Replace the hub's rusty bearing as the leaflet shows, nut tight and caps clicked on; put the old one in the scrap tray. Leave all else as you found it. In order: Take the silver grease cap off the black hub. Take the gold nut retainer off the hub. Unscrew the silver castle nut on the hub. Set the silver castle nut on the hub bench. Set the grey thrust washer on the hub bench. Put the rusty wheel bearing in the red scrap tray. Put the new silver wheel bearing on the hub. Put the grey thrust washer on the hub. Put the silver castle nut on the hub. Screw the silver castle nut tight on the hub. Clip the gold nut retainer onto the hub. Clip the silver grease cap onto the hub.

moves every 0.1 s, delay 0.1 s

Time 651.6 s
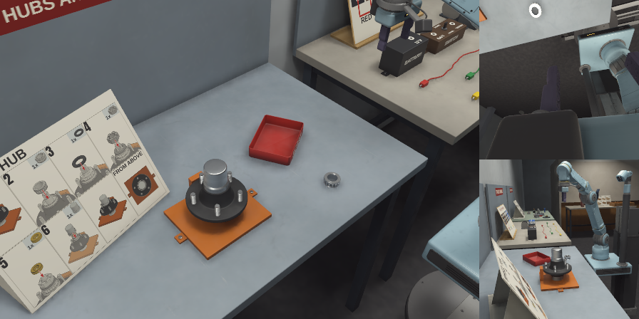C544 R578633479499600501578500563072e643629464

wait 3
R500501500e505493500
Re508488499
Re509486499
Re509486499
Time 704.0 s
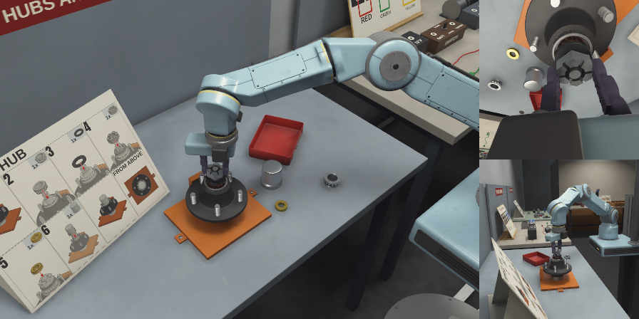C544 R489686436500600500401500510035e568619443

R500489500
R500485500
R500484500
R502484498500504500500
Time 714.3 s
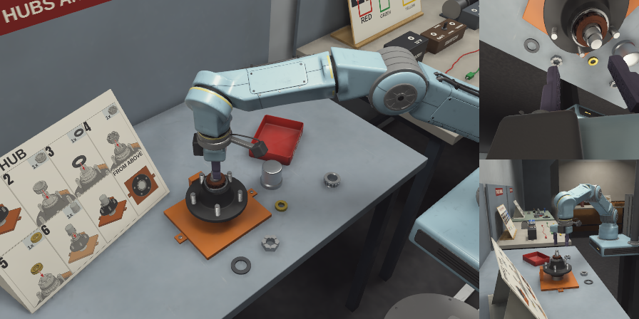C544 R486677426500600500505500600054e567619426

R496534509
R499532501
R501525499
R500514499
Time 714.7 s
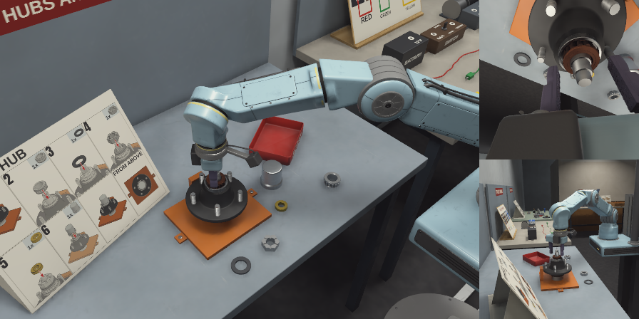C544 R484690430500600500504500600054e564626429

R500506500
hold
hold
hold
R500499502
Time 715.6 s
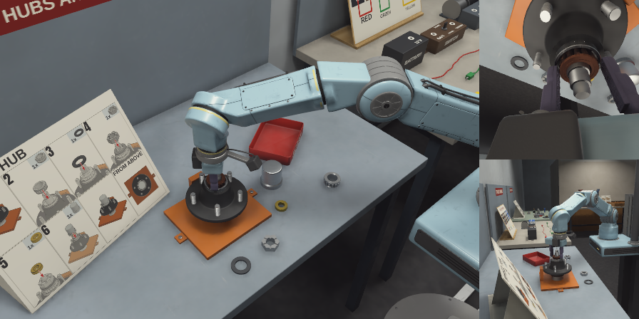C544 R484693431500600500504500600044e564627429

R500500500500500500490
R500500500500500500490
R500498500500500500490
R500489500
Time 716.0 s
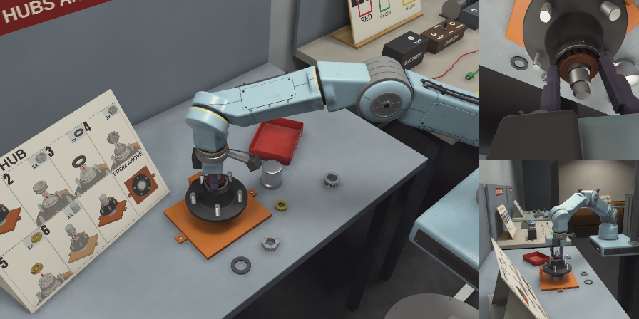C544 R484693431500600500505500600043e564627429

R500477500
R500466500
R501462502
R507472511
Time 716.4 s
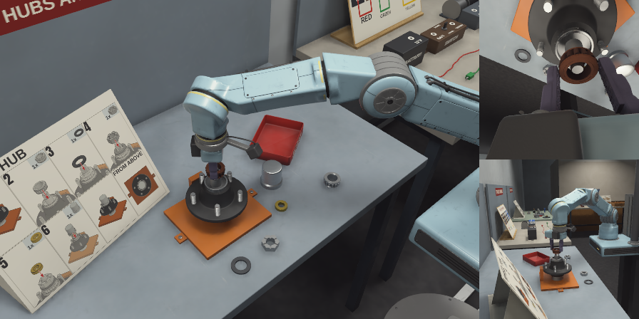C544 R484682431500600500505500600043e565624429

R513488522
R520499533
R524505540
R526508542
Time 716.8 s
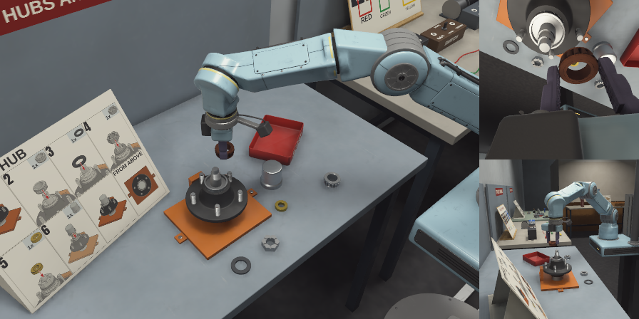C544 R491677442500600500505500600043e570615434

R526510542e516480519
R526512542e514484518
R526513542
R525515542
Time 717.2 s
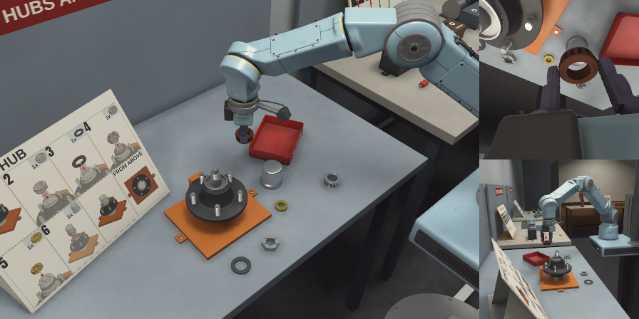C544 R502682460500600500505500600043e577606443

R525517541
R524518540
R524520540
R524523538
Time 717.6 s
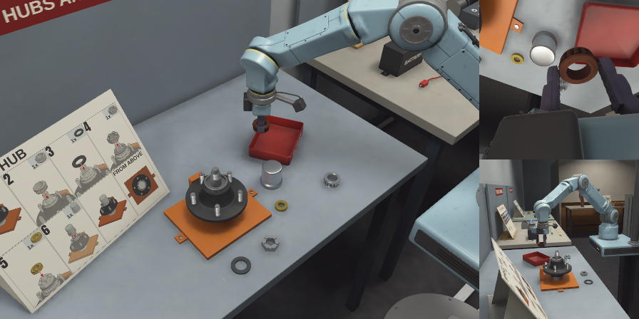C544 R513690478500600500505500600043e581603453

R523525536
R520528532
R516531527
R509526516
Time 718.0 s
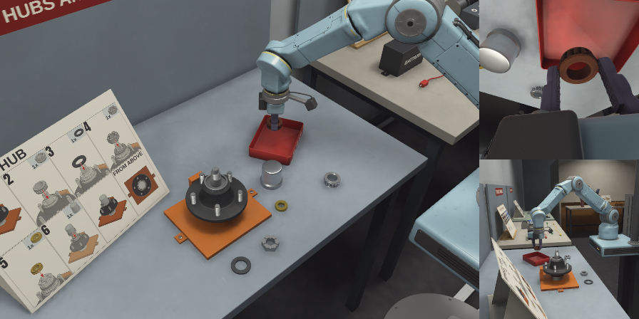C544 R522702493500600500505500600043e583605463

R505520507
R502510502
hold
hold
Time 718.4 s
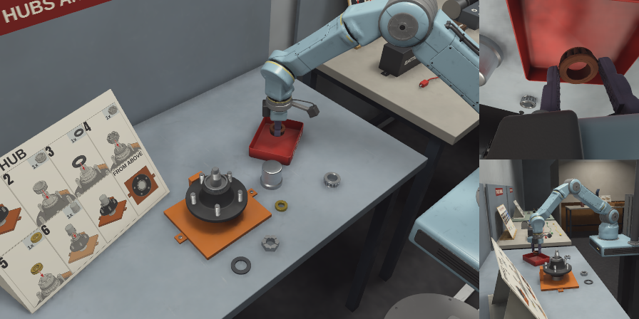C544 R525709496500600500505500600043e582609467

hold
R499509500
R500519500
R500526500
R500524500
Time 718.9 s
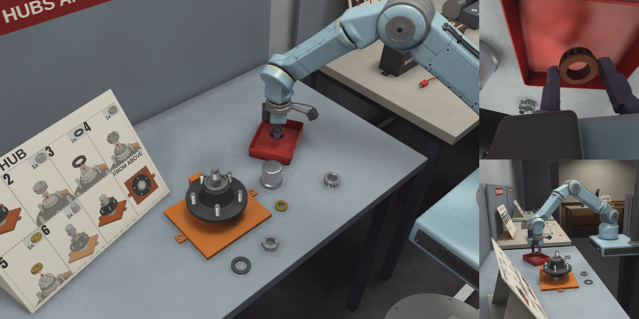C544 R524713496500600500504500600043e581611468

R500517500
R500509500
R500503500
hold
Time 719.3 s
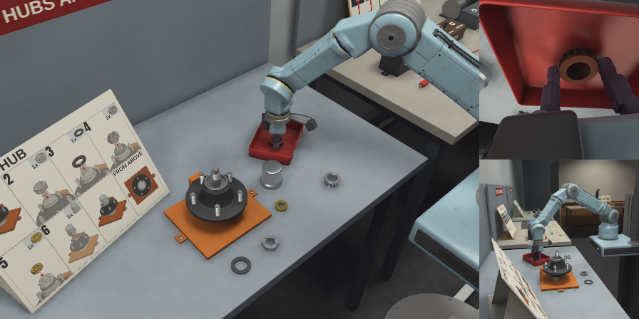C544 R524721496500600500505500600043e579616469

hold
R500502500500500501512
hold
R500502500499500500500
hold
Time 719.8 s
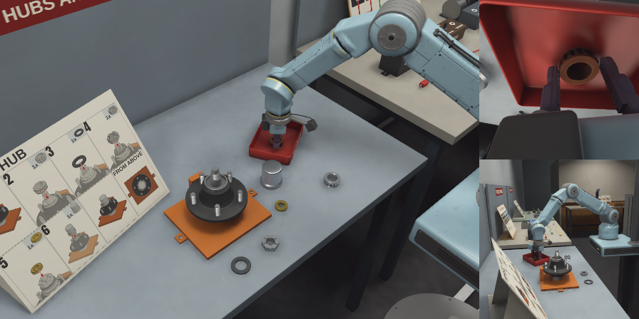C544 R524721496499600500505500600050e579616469

R500500500500500500500
hold
R500498499
R500494497
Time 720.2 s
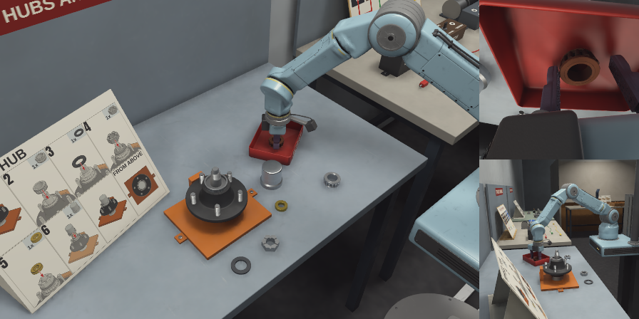C544 R524721496500600500505500600055e579616469

R500487496
R500480498
R505477495
R514481486
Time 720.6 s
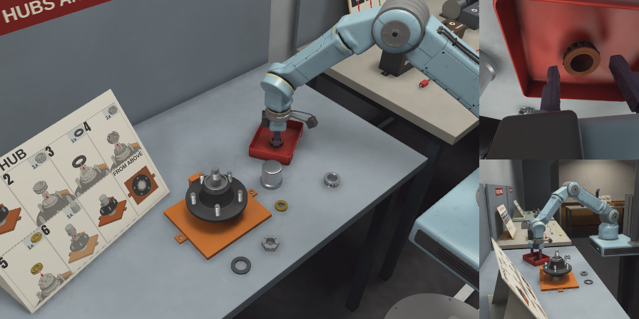C544 R524716495500600500505500600055e580613468

R522487475
R529492468
R533496465
R535499464
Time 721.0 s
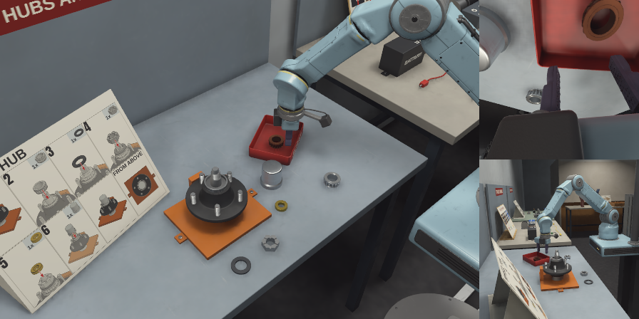C544 R533710486499600500505500600055e586602462

R534501464
R534503463
R533505465
R531507467
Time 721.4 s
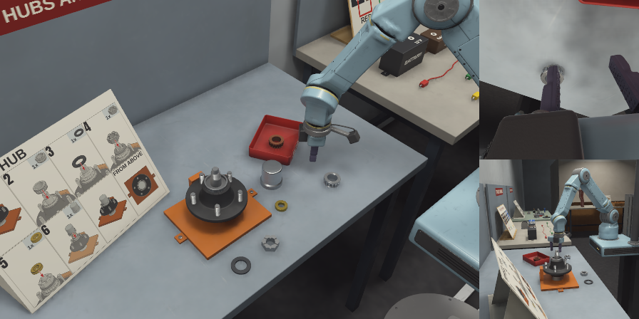C544 R548710470499600500505500600055e591592454

R525509473
R516510483
R508509491
R503504497
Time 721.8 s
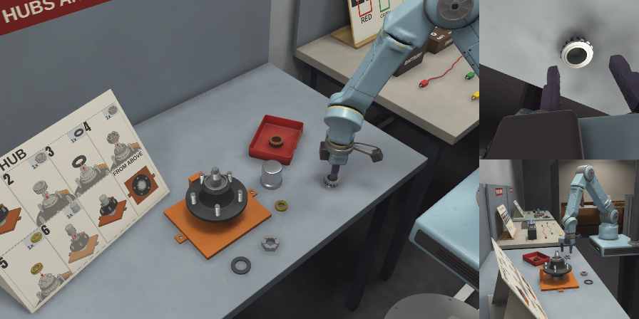C544 R558714458499600500505500600055e592590449

hold
hold
R500507500
R500514501
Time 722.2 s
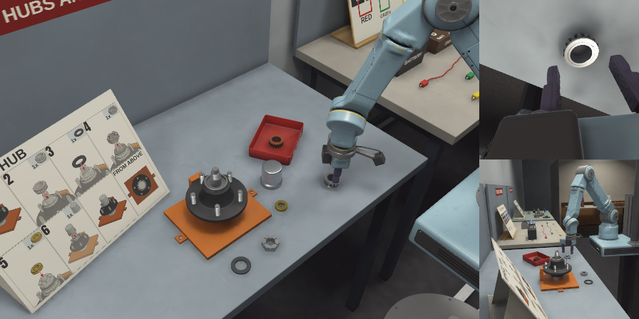C544 R559715457500600499505501600055e592590448

R500517501
R499515501
R499509502
R500503504
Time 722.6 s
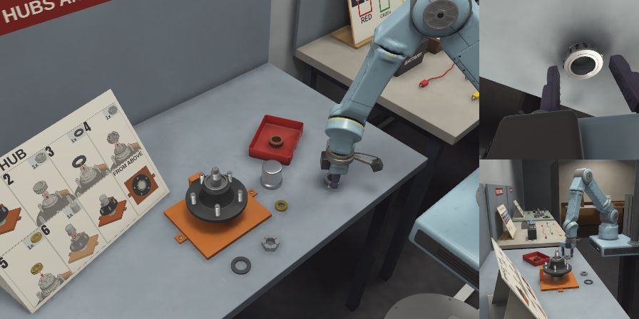C544 R559721457500600499505501600055e588595450

hold
R500500501
R499500501501500500460
R500500501500500500460
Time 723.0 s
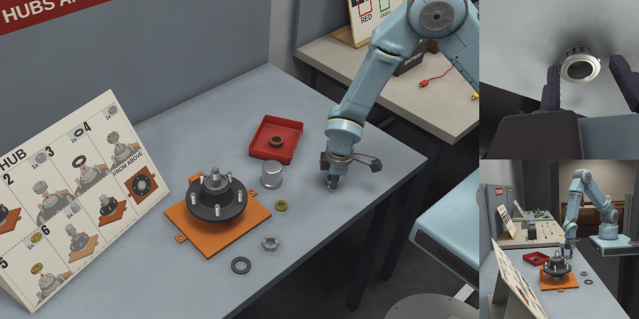C544 R559722458500600499505501600055e587595451

R500500500500500500460
R500500500500500500460
R500500499500500500490
R500500500500500500490
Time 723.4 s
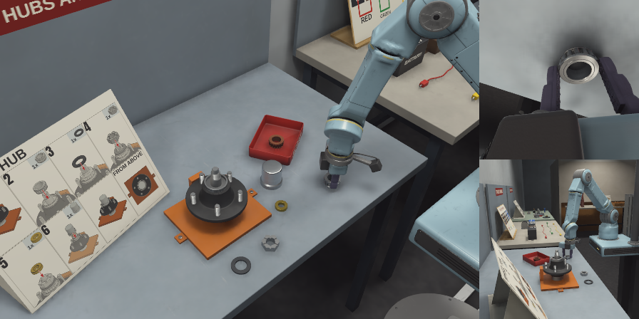C544 R559722459500600500505500600044e587595450

R500499500500500500490
R500492500
R498483499
R488474495
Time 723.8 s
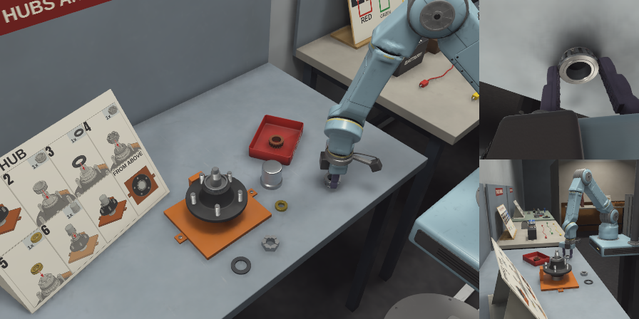C544 R559721459500600500505500600043e588594450

R477469492
R469467489
R464468486
R461471485e498498482
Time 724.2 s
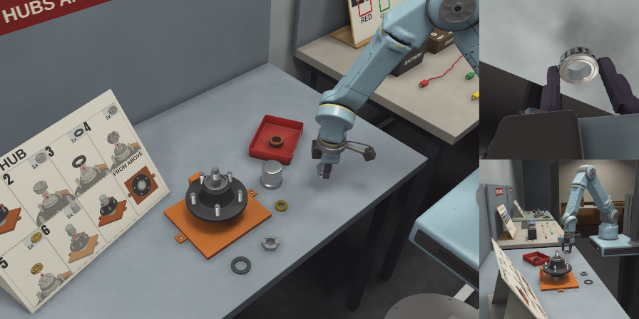C544 R551708456499600500505500600043e593588445

R460473485
R459473485
R458474485
R458476484
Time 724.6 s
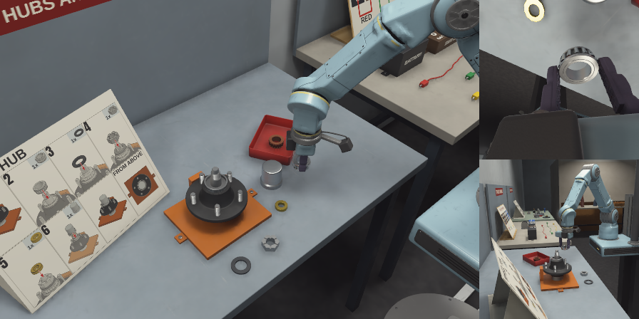C544 R533696449500600500505500600043e591589438

R458478484
R458478484500500500500
R457479483
R456480483
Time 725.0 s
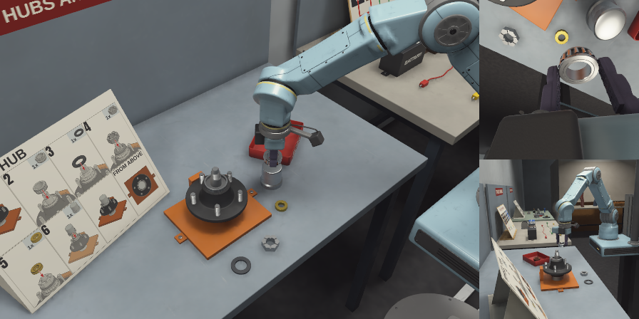C544 R515685442500600500505500600043e585594434

R457482484
R460486486
R463489486
R467494488
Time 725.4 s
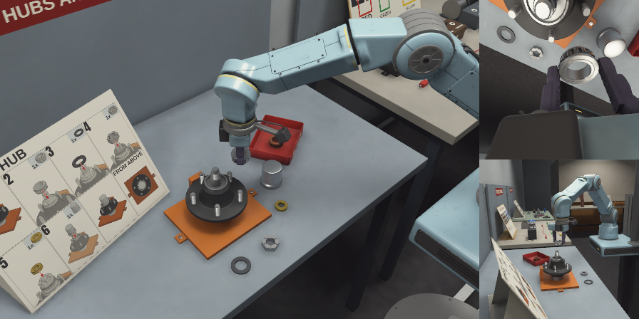C544 R497678436500600500505500600043e575606431

R471502490
R480508493
R491509497
R498506499
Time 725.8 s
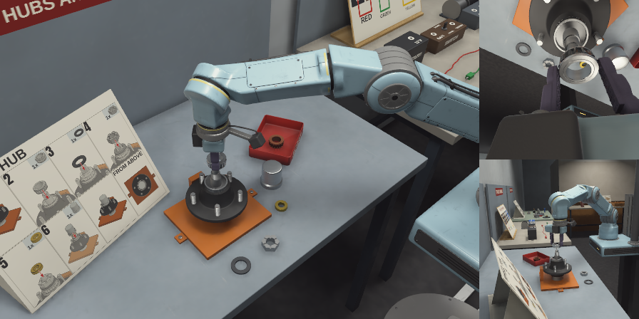C544 R485678431500600500505500600043e566622428

R500503500
hold
hold
hold
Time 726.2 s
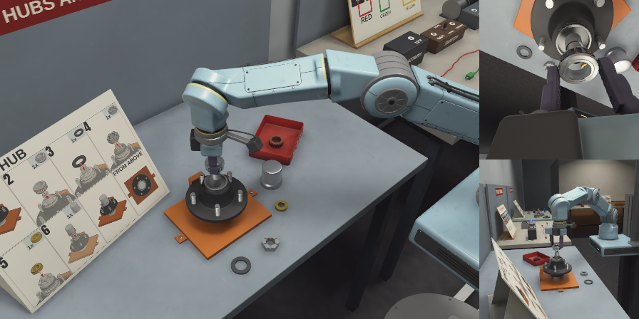C544 R484679431500600500505500600043e565623428

R500506500
R501512500
R501516500
R501516500
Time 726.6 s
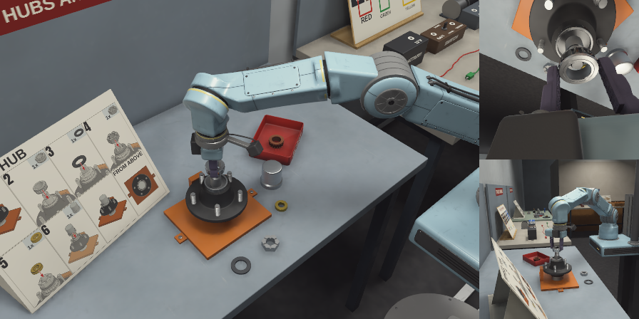C544 R484683431500600500505500600043e565624428

R500514500
R500510500
R500505500
R500502500
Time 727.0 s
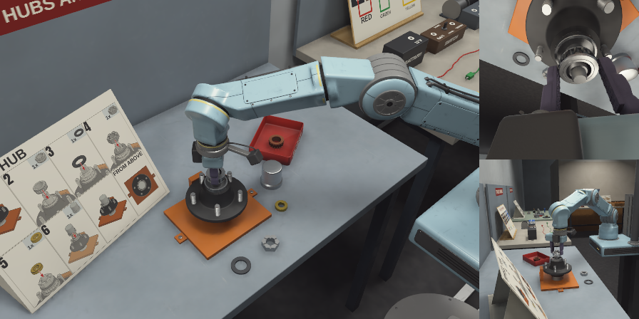C544 R484688431500600500505500600043e565625429

hold
hold
R500506500
R500513500
R500512500
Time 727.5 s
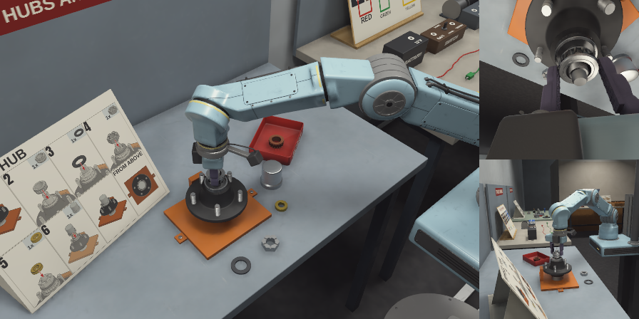C544 R484689431500600500505500600043e565625429

R500506500
hold
R500501500
hold
hold
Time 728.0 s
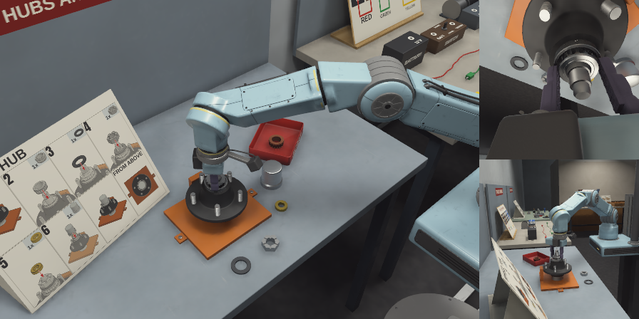C544 R484693431500600500505500600043e564626429

R500501500500500500512
hold
hold
hold
R500496499
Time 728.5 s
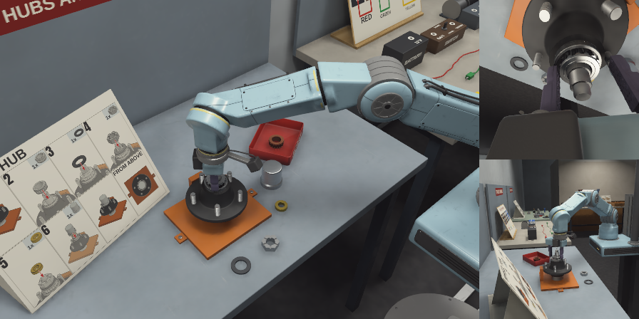C544 R484693431500600500505500600055e564626429

R500490497
R500480496
R500469498
R503467493500500499503
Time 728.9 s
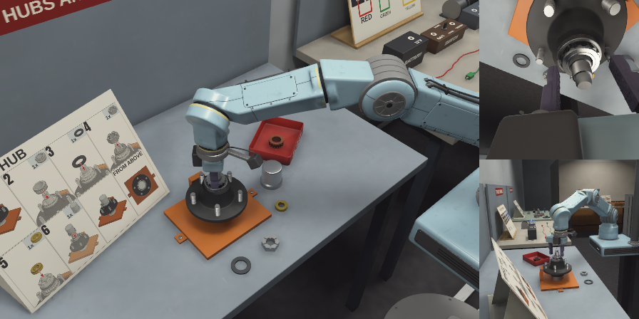C544 R484689430500600500505500600055e565625428

R508475481
R512488467
R516499459
R517510457
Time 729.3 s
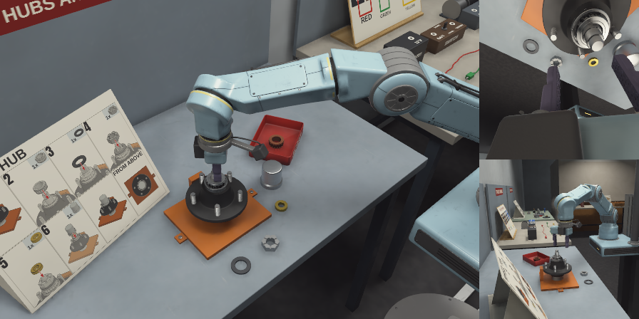C544 R487678422500600500505500600058e568618424

R517518457
R515526461
R513532466
R511539472
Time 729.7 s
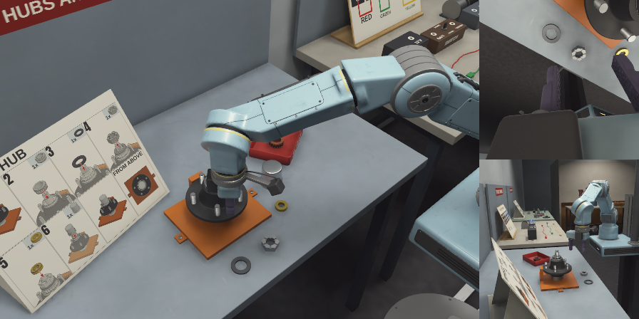C544 R494685404500600500505500600058e572613414

R509543479
R507545484
R504543490
R503537494
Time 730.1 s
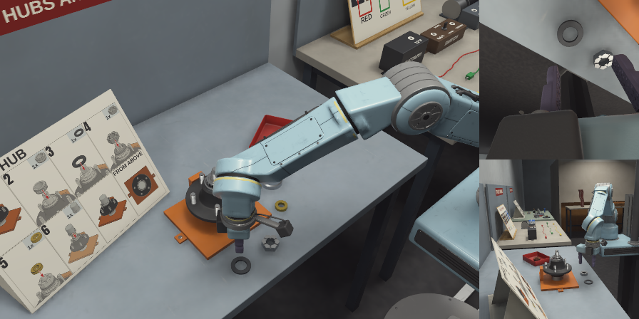C544 R498703394501600500505500600058e570618409

R501527498
R500516500
hold
hold
